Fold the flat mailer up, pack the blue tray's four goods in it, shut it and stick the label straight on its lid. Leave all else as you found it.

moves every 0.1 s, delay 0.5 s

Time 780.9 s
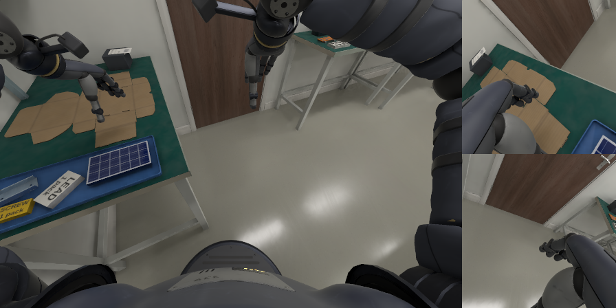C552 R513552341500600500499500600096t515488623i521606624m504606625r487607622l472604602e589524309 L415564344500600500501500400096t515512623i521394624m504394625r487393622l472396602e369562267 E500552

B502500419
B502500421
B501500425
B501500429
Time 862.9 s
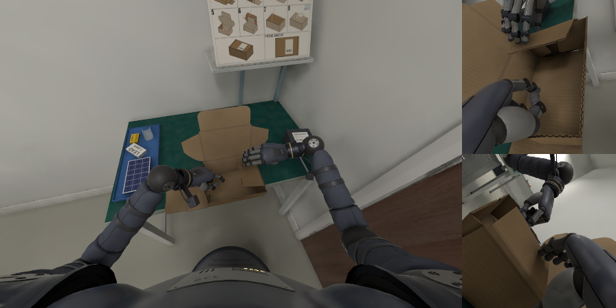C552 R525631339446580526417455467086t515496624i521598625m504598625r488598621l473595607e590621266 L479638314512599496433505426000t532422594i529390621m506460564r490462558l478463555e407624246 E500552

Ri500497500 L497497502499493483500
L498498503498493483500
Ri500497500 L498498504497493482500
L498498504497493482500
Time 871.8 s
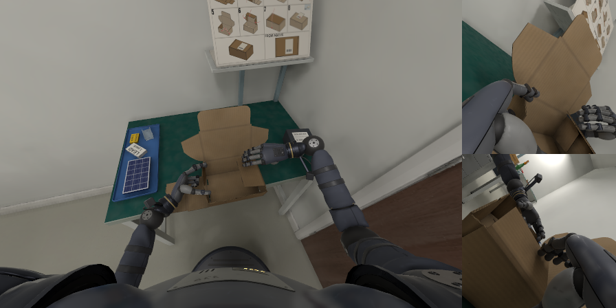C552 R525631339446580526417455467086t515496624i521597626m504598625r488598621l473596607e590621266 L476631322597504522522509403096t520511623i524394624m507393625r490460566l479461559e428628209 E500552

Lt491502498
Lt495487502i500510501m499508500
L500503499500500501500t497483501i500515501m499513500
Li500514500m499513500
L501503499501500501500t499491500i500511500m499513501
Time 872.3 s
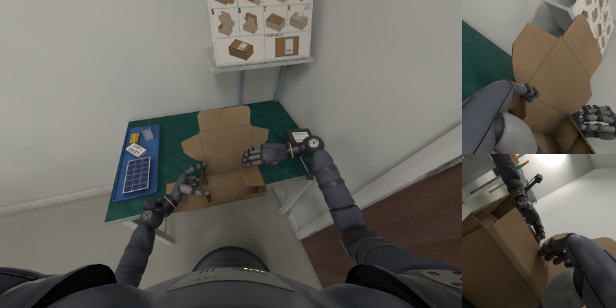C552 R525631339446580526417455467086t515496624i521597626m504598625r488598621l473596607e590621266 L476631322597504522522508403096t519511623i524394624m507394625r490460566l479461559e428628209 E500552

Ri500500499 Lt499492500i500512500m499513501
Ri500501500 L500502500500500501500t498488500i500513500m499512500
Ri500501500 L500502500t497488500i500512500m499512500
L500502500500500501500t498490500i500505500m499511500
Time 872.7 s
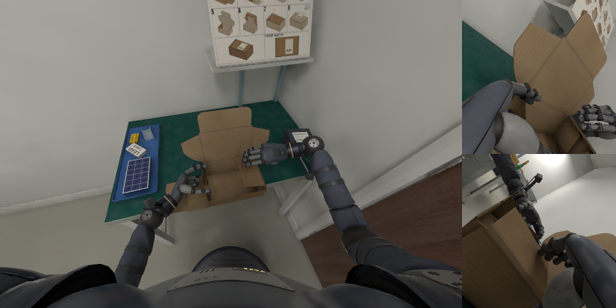C552 R525631339446580526417455467086t515496624i521597626m504598625r488598621l473596607e590621266 L476631322597505522522509403080t516499625i524406625m508402625r490460566l479461559e428627209 E500552

Lt498498500i500503500m499505500
L500502500500500501500t499498500m499505500
Li500502500m499502500
L500502499500500502500t499494499i500504500m499504499r500499498l500500499
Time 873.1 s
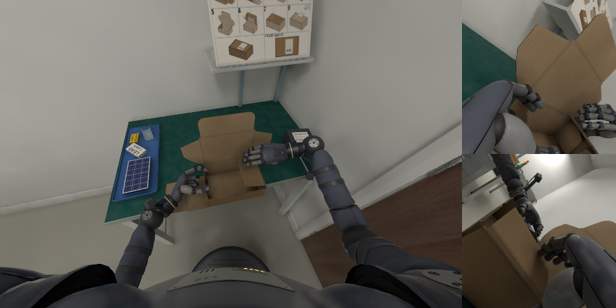C552 R525631339446580526417455467086t515496624i521597625m504598625r488598621l473596607e590621266 L476631322597506522522510403055t517488625i524421625m507416625r490460566l479461559e428628209 E500552

Lt499489498i500506499m499507498r500500497l501500497
Lt499489498m499507498
L500502500500500501500t499494499i500502500r500500497
Lt499507501i500495501m500498501r500500502l500500502
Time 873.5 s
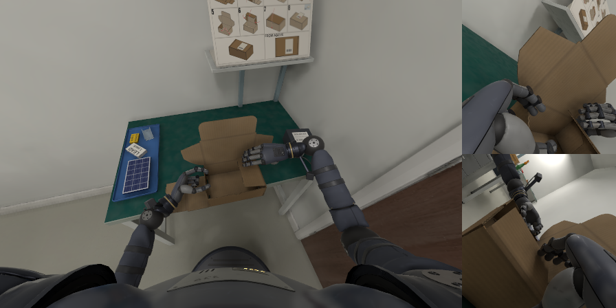C552 R525631339446580526417455467086t515496624i521597626m504598625r488598621l473596607e590621266 L476632322597507523522511403043t517482625i524425625m507423626r490460566l479461559e428627209 E500552

L501502499499499502500r500500502l500500502
Lt499509501m499497501
Lt498507501m499498501r500500502l500500501
Lt497507501l500500501
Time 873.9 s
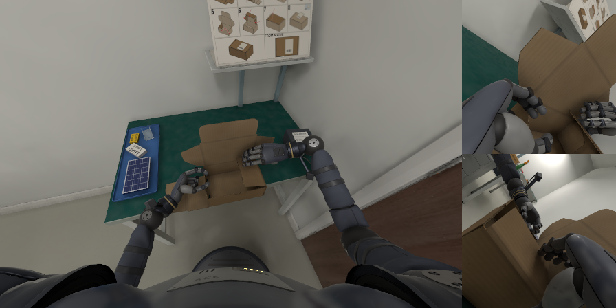C552 R525631339446580526417455467086t515496624i521597626m504598625r488598621l473596607e590621266 L476632322597509523522512403027t516472623i524431624m507428624r490460563l479461557e427627209 E500552

L500500500500500500500t496507501
R500500500 Lt495506500
hold
Lt495504499
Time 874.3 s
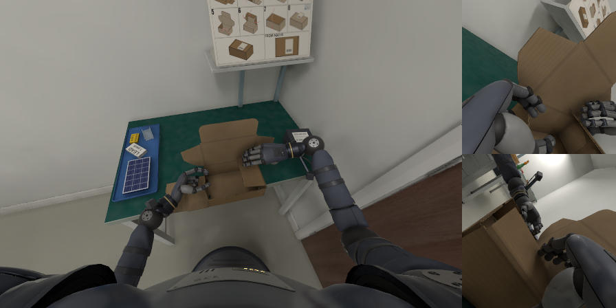C552 R525631339446580526417455467086t515496624i521597626m504598625r488598621l473596607e590621266 L476632322597511524522512403036t517477624i524426626m507426625r490460565l479461559e427627208 E500552

Ri500500499
L501503499
L501507499502501499500t494503500m500501500
L502509499504501498500e508502502
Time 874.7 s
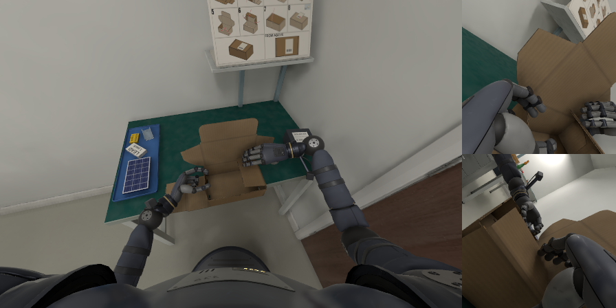C552 R525631339446580526417455467086t515496624i521597626m504598625r488598621l473596607e590621266 L476632322597511524522512403041t517481625i524426626m506425626r490460566l479461559e426627208 E500552

Ri500500501 Lt492504500
L501507498t490506500
hold
Ri501499500 Lt488508499m499501499
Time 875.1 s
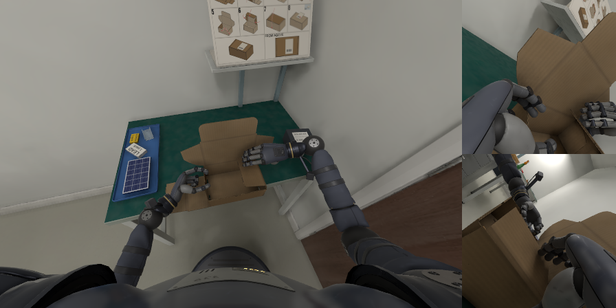C552 R525631339446580526417455467086t515496624i521598625m504598625r488598621l473596607e590621266 L476632322597511523522512403041t517481624i524426626m506425626r490460566l479461559e426627208 E500552

Lt487509499
L502506499501501500500t492501500i500505500m499506500
L502507499503501500500t495498500i500502500m499502500
Ri501499501 L501507500505501500500t497493499i500504499m500504499r500499498l500500498e507503502
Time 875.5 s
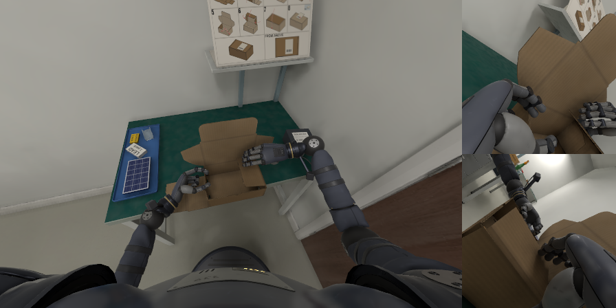C552 R525631339446580526417455467086t515496624i521598625m504598625r488598621l473596607e590621266 L476632322597508523522515404036t519477624i524426626m507425626r490460566l479461559e427627209 E500552

L501506501505500501500t497490498i500506499m499506498r500500497e502502503
L500506501504500501500l501500497e499501503
Lr500500497e500500502
Lt499500500m499505500r500500497l501499497
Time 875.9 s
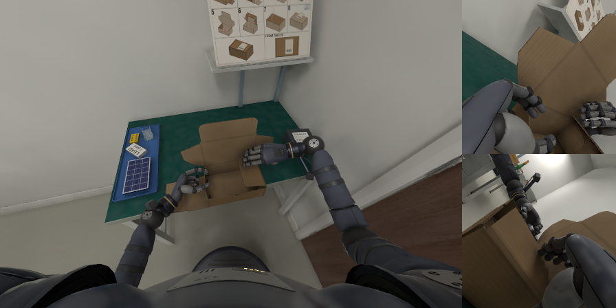C552 R525631339446580526417455467086t515496624i521598625m504598625r488598621l473596607e590621266 L476632322597508522521516403032t519475624i524428626m507428625r490460566l479461559e427628210 E500552

Lt499504501m499503500r500500497
Lt499505501i500499500r500500497l500500498
Lt499507502m499502500r500499498l500499498
Ri500500499 Lt499506501i500498501r499498499l500499500
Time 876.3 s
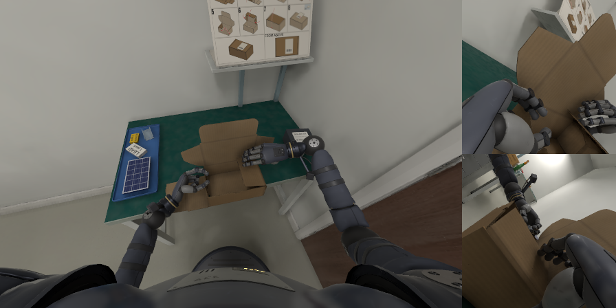C552 R525630339446580526417455467086t515496624i521597626m504598625r488598621l473596607e590621266 L476633323597507522520523405017t517464622i524434625m507431624r490460563l479461557e428628211 E500552

Lr499499501l500500501
Lm499502500r500500502l500501502
Rt500504500i500496500m500496500r500496500l500496502 Lt499504501r500500503l500501502
R497501501501499499500t500506500i500493500m500495500r500495500l500495502 Lt499505501m499501500l500501502
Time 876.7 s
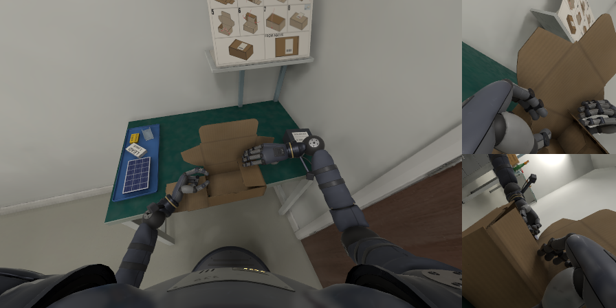C552 R525631339446580526417455467086t515496624i521597626m504598625r488598621l473596607e590621266 L476633323597507522520523405019t516467623i524434625m507431625r491460560l479460554e428628211 E500552

R495502502503498497500t500506500i500492501m500495500r500495500l500495502 Li500499500r500500502l500500502
R495504502503499497500t500506500i500492501m500495500r500495500l500495501
R495505501502500497500t500506500i500492501m500495500r500495500l499496500 Lr500501502l501500501
R495505500502501497500t500505500i500494500m500495500r500495500l499497500
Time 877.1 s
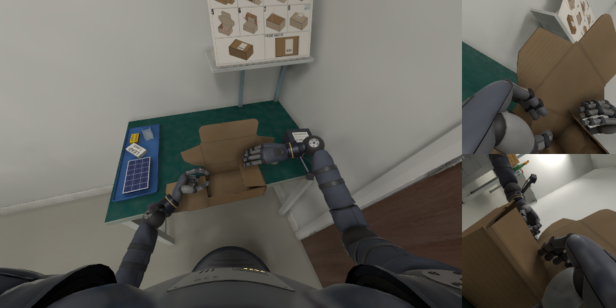C552 R525631339446580526417455467086t515496624i521598625m504597625r488598621l473596607e590621266 L476633323597507522520523405022t517469623i524433626m507431626r490459561l479460555e428628211 E500552

R496505501502502496500t500505500m500495500r500495500l499500499 Lr500500501l501500501
R497507501503503494500t500505500i500495500m500495500r500495500l499502499
R497510501504503492500t499500500i500495500m500495500r500495500
R497512501504504490500t500499500i500494500m500495500r500495500l498504499
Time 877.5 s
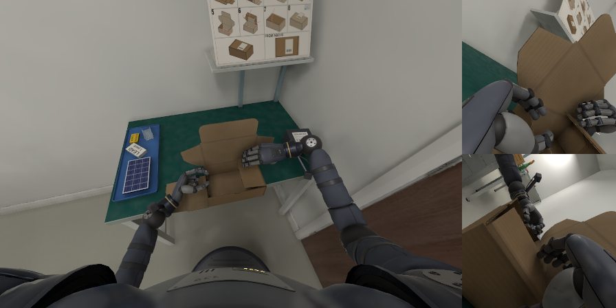C552 R523632340448581527417458464072t515504624i521591625m504591625r488591621l474588610e590621267 L476633323597507522520523405024t518470624i524432626m508430626r490459563l478460557e428628211 E500552

R498512501504505490500m500495500r500495500l498507498
R499510501505505491500i500501500m500495500r500495500
R500509501504504492500i500502500m500495500r500495500
R501508500503504494500m500495500r500495500
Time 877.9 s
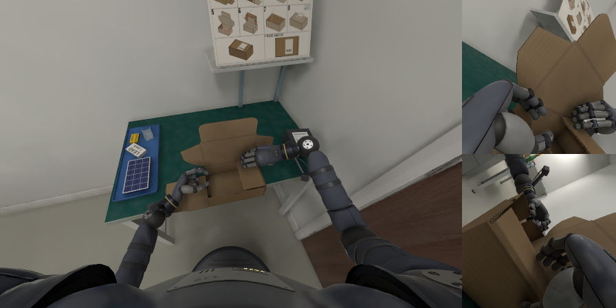C552 R522634340455583532413466465062t515508624i521587625m504585625r488585621l474583611e589621266 L476633323597507523520523405024t518470624i524432626m508430626r490460564l479460558e428628211 E500552

R502507501503504495500m500495500r499495500
R502507501503503495500t500509500i500495500m500499500r499499500
R502506501502503496500
R502506501501503497500r500501500
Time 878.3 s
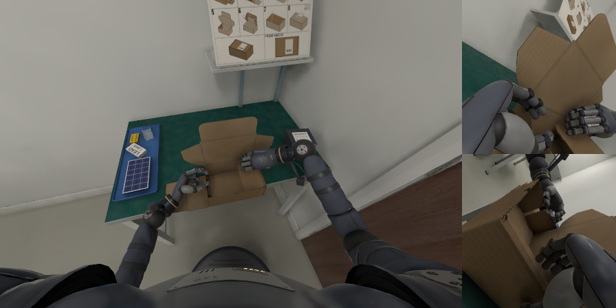C552 R522638340468586541407481469059t515507624i521584625m504579625r488579621l474587610e591621264 L476633323597507522520523405024t518470624i524432626m508429626r490460564l479460558e428628211 E500552

R503506501501502497500t500506500i500495500m500497500r500497500
R503506501502502497500t501505500i500494500m500496500
R503506502t501505500m500495500r500496500
R503507502500502497500t501505499i500494499m500495499r500497500
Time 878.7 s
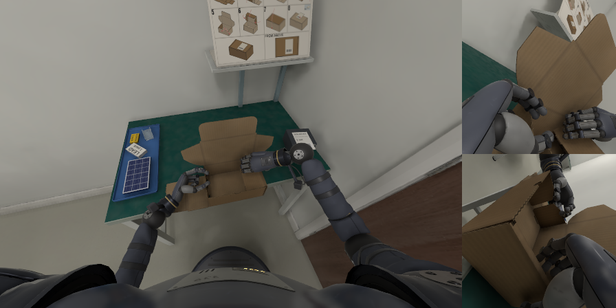C552 R523641340477586546405489472053t515511624i521583625m504575625r487575622l474588609e591622262 L476633323597507522520523405025t518470624i524432626m508429626r490460564l479460558e428628211 E500552

R504508502500502497500r500497500l501498501
R504509502500501497500t500504499i500495500m500496499r500497500
R504509502500501497500
R504509502499502496500t500503500i500496500m500496500r500498500l502499500
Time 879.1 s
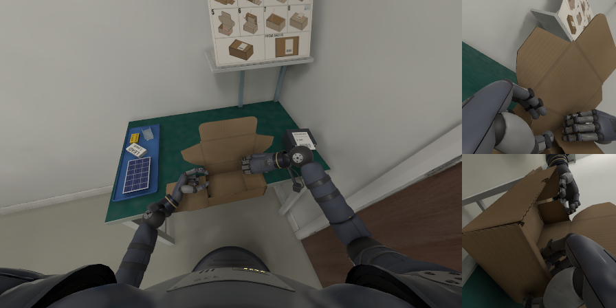C552 R524642340480584550404493475045t515518624i521580625m504574626r487573622l472591609e592622260 L476633323597507523520523405025t518470624i524432626m508429626r490460564l479460558e428628211 E500552

R504509502i500496500r500498500l503499500
R504509502498501496500t500502500i500495499m500496499r500498500l503500500
R503510502497501496500t500502500m500495499r500498500l504502499
R502509502497501496500t500502500i500496500r500498500l504502499
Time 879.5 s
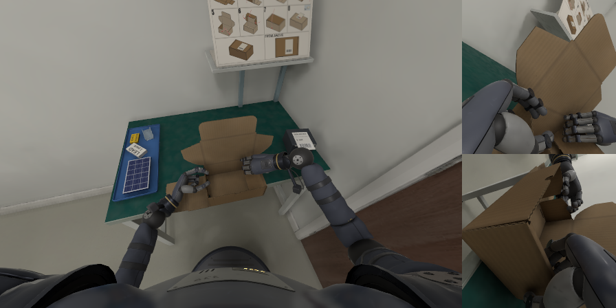C552 R525643341482583552403494476037t515522623i521577625m504571625r487569621l470595607e593622259 L476633323597507523520523405025t518470624i524432626m508428626r490460564l479460558e428628212 E500552

Rt500503500i500497500l502500500
Rt500504500i500497500m500496500r500498500
R500500500500500500500t500505499i500496499m500496499r500498500 L500500500500500500500
Rt500506499i500495499m500495499r500498500
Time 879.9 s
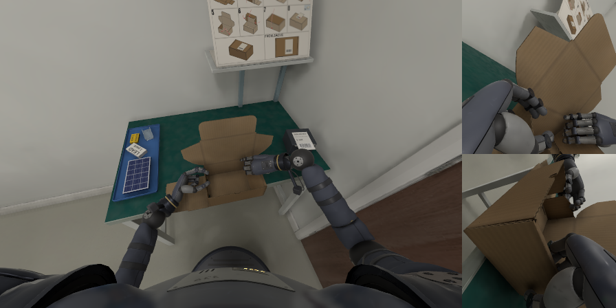C552 R526644341484583553403496477033t515524623i521574625m504570625r487567621l468600605e593622258 L476633323597507523520523405026t518470624i524432626m508428626r490460564l479460558e428628212 E500552

Rt500506498i500495499m500495499r500498500
Rt500507498m500495499l500499500 Lt498502500
Rt501508498i500495499m500494499r500498500
Rt501509498l500501500
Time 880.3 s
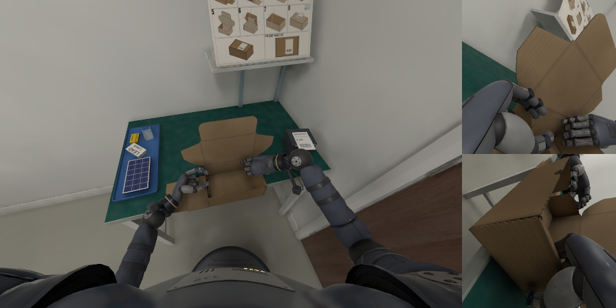C552 R526645341487585552402498478025t516528623i521570625m504567625r488565621l472600605e593622258 L476633323597507523520523405026t518471624i524432626m508429626r490460564l479460558e428628211 E500552

Rt501511497i500494499l500490504
Rt501512497i500494499m500494498l501488505
R500500500t501514496i500493499m500493498l500504498
R501500500499500499500t501515496i500492499m500492498r500498500l499497501
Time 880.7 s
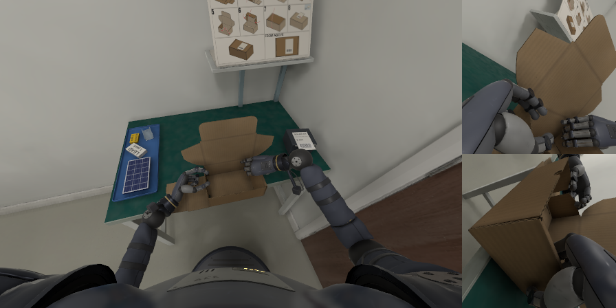C552 R526646340486584552403498478022t515530623i521568624m504565625r488563622l472599605e593622258 L476633323597507523520524405027t517473624i524432626m507430626r490460564l479460558e428628211 E500552

R502501500t502517495i500491498l498499500
R502502501498501499500t502518494i499490497m501491497r500497499l500497501
R503502502497501499500t502519494i499489497m501490497r500496499l500494502
R504503502497500499500t502520493
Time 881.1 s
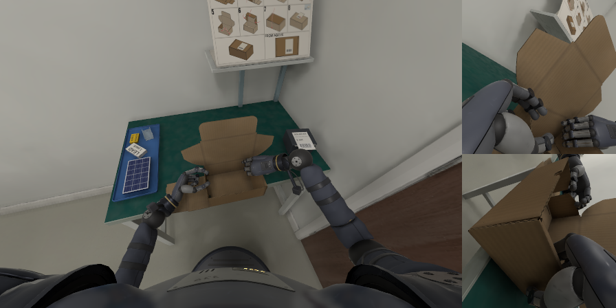C552 R526645340486584552403498477021t515530623i521567625m504564625r488562622l473592608e593622258 L476633323597507523520524405027t517473624i524432626m507430626r490460564l479460558e428628211 E500552

R505503502497500501500t502522493i500488497 L501502500
Rt502523492m501489496l498497501
Rt503524491i500487496r500496499l498499501
R503503501
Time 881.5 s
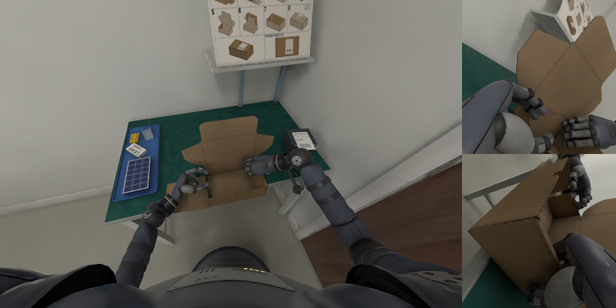C552 R527645340487585550403498478020t516530623i521566625m504564626r488561622l473593607e593622259 L476633323597507523520524405027t516473624i524432626m507430626r490460564l479460558e428628211 E500552

Rt503525490i500486495m500488495l497499500
Rt503526489r501495498l497501500
R503503501499501500500
Rt504528488i499485495m501488495l497502499
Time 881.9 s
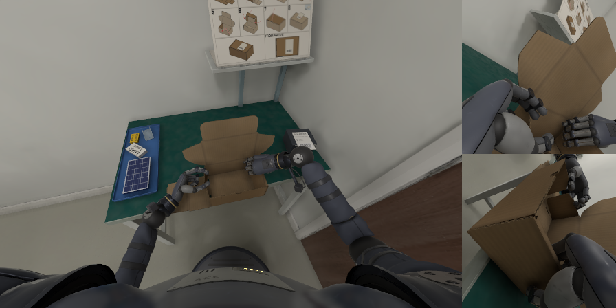C552 R527645341485586548403497476019t515530623i521566625m504564626r487561622l474590608e593621260 L476633323597507523520524405027t516473624i524432626m507430626r490460564l479460558e428628211 E500552

hold
Rt504529488i499485496m501487496
Rt504530487i500486495
hold
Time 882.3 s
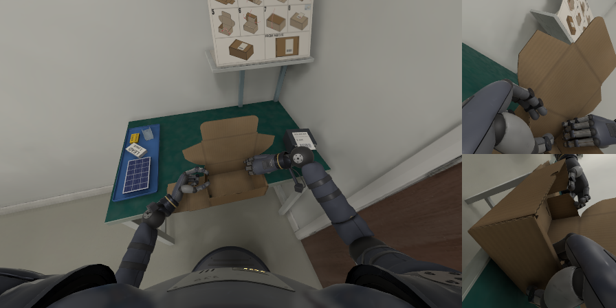C552 R528645341485586548403497476017t515531623i521565625m504563625r487560622l473590609e593621260 L476633323597507523520524405028t516473624i524432626m507430626r490460564l479460558e428628211 E500552

Rt504531486i500487496m500489496r500497499l497501500
R497502499500501500500t502518493i500494499m500494498r500499500l498500500
R493503498502501499500t501502499i500501500m500499500r499500500l499500500
R491503497503501498500t500496500i500504500m501503500r500501500l501500500
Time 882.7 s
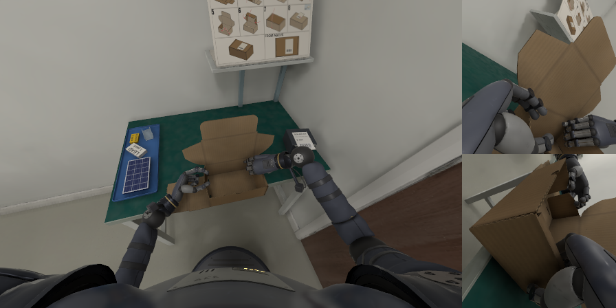C552 R528646341485586548403497476011t516534623i520561624m504560625r488559621l473590609e594621260 L476633323597507523520524405028t516473624i524432626m507430626r490460564l479460558e428628211 E500552

R492503497502501499500l501499500
Rt501500500i500502501
Ri500499500m500501500r500501500
Rl500499501
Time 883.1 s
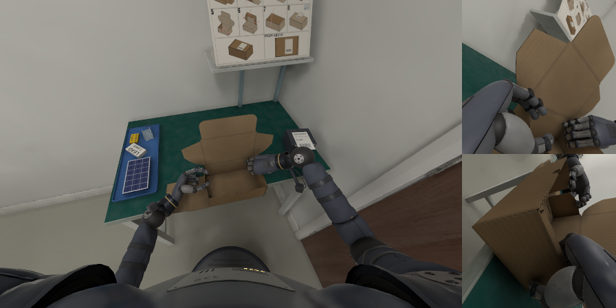C552 R528646341486586549403497477004t515537622i521557623m504557625r488558621l473590609e593621259 L476633323597507523520524405028t516473624i524432626m507429626r490460564l479460558e428628211 E500552

Rt502505499l500498501
hold
Rt501497501i500501502m500497501r500497501l499497500
R498501500500500500500
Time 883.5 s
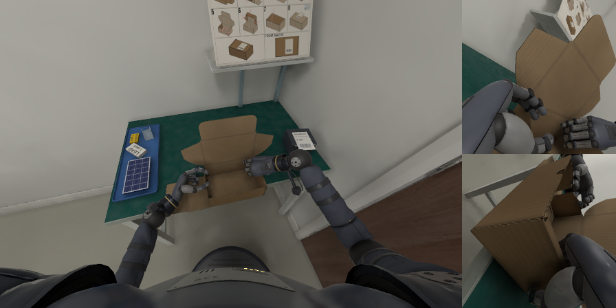C552 R527646340488585552402499478014t514530623i521560624m505560625r488559621l473589609e593622258 L476633323597507523520524405027t516473624i524432626m507431626r490460564l479460558e428628211 E500552

R499501500501501499500t501497501i500500502m500496501r500497501l499498500
Ri500496501m500495500r500495500l499496500
R501500501i500495500m500495500r500495500l499495500
R502500501i500494499m500495499r500495500
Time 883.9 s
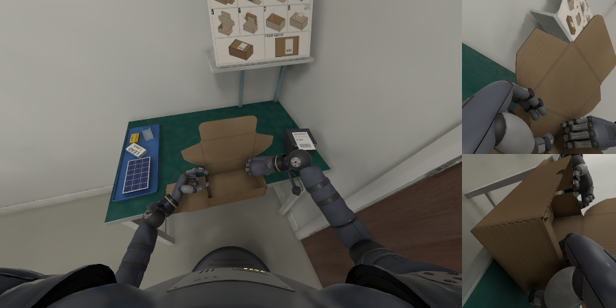C552 R526646340488585552402499478014t515530623i521559623m504560625r488559621l473588610e593622258 L476633323597507523520524405027t516473624i524432626m507431626r490460564l479460558e428628211 E500552

R503500501500500501500i500493499l499496500
R502500501500499502500t501513497i500493498m500497498r500498499l500489500
R502501501t503529490i499487494m500493496r500495498l500481500
R502501501499499501500t505541479i499480488m500489493r501493497l500476500
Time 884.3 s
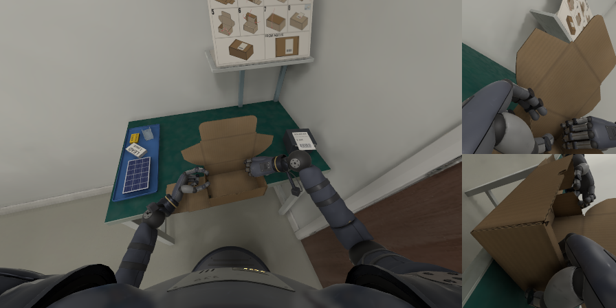C552 R526646340489584553402500479014t515527624i521558626m504554626r488554622l473584609e593622257 L476633323597507523520524405027t516473624i524432626m507431626r490460564l479460558e428628211 E500552

Rt505539479i498479488m501488493r501492496l499480500
R501500501500500500500t505539479i499478488m502486493r502491496l498488501
Ri499477488m502485492l497497501
Rt505539479l496501501
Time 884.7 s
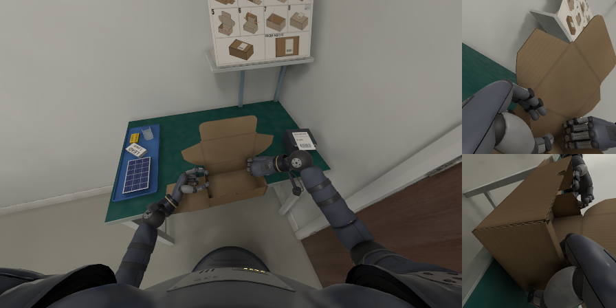C552 R527646340487584553403499478006t516531624i521552625m504552625r488552622l473575609e593622257 L476633323597507523520524405027t516473624i524432626m507431626r490460564l479460558e428628211 E500552

Rt506540478
hold
hold
R502505501499499503500t505537481i499481490m503488494r500493497
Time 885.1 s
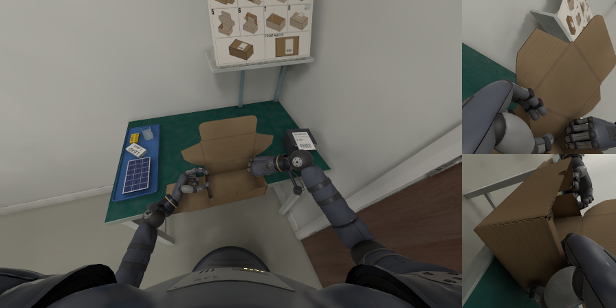C552 R527646340486584552403498476003t516533623i521551624m503552625r488552622l473553610e594622257 L476633323597507523520524405027t516473624i524432626m507431626r490460564l479460558e428628211 E500552

R502510501498498506500t504530487i499485493m503490495r500495497
R502515501498498505500t503522491i499489495m501492496r500496498
R502520500498499503500t502517494i500492496m497494497r501495498
R501523500t502514496i500493497m498495497r501496499l500495498
R501524501t503511497i500494498m500495498
R501522501497500499500t504510497i500495498
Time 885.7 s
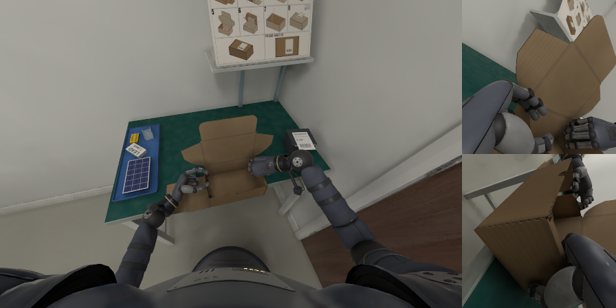C552 R527647340484584552403497475003t515533623i520551625m504552625r488552622l473553610e594622258 L476633323597507523520524405027t516473624i524432626m507431626r490460564l479460558e428628211 E500552

Rt504510498i499496499m501497499l501497499
R502520502t504509498i500497499
Rm500497499
Rt504509499
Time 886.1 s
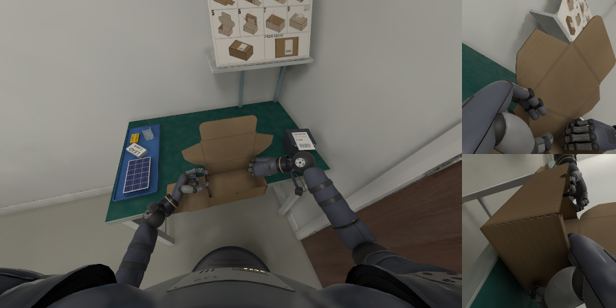C552 R527648341478583552404491473004t512532623i521551624m504552625r487552622l471554611e594622257 L476633323597507523520524405026t516473624i524432626m507430626r490460564l479460558e428628212 E500552

Rt504508499
R502518502t503506499i500498499m500498499r500498499l501499500
R502512502t501502499i500499500m500499500r500499500
R502506502501500501500t500500499i500501500m500501500r500501500l500501500
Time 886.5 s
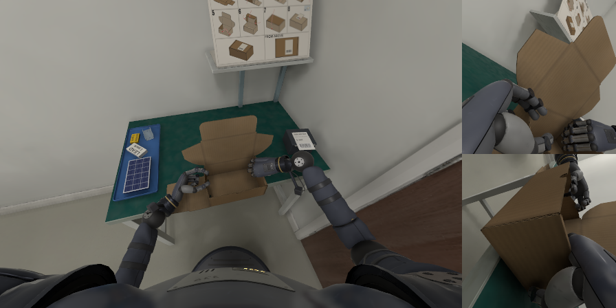C552 R527649341479584550404491473005t512531623i521551625m504551625r487552622l471552610e594622258 L476633323597507523520524405026t516473624i524432626m507430626r490460564l479460558e429628212 E500552

R502501503t500498500i500502500m500502500r500502500l500502500
R502497502t500497500i500504500m500504500r500504500l499504500
R501495502501500500500t500496500i500504500m500504500r500505500l500503500
R500495501t501493500i500513500m500514499r501512499l500515499
R499497500500501500500t502497501m500512500r501510499l501515499
